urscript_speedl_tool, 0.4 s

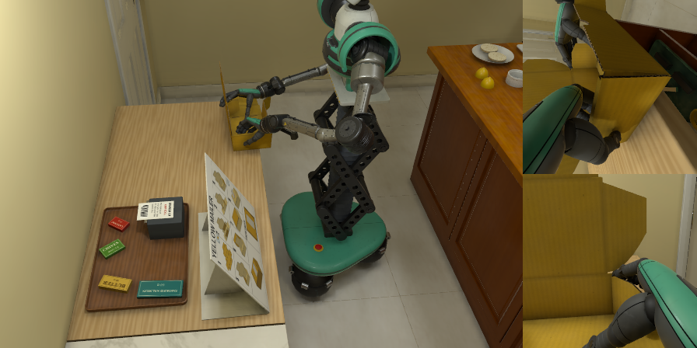R -109 1205 1764, -49 58 -64, -85 -47 22, 96, tips 19 -14 123, 20 100 126, 4 106 126, -13 107 122, -28 105 102. L -58 1205 1552, -64 76 -11, 16 -1 -99, 14, tips 18 -39 121, 21 -69 125, 4 -67 124, -12 -68 122, -28 -70 109. Base. Camera 2126, 0 66 75, 100 0 0

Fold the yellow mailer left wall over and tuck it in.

speedl(in_tool([0.000, 0.000, 0.000, 0.00, 0.00, 0.00]), a=5) # right
rq_move(1) # right
set_thumb([-0.003, 0.002, 0.000]) # right
set_index([0.000, 0.000, 0.000]) # right
set_middle([0.000, 0.000, 0.000]) # right
set_ring([0.000, 0.000, 0.000]) # right
set_little([0.000, 0.000, 0.000]) # right
speedl(in_tool([0.000, 0.002, -0.001, 0.00, 0.00, 0.00]), a=5) # left
rq_move(254) # left
set_thumb([0.002, -0.009, -0.003]) # left
set_index([0.000, 0.003, 0.003]) # left
set_middle([0.000, 0.008, -0.002]) # left
set_ring([0.000, 0.010, 0.000]) # left
set_little([0.000, 0.012, 0.000]) # left
set_base([0.000, 0.000, 0.000])
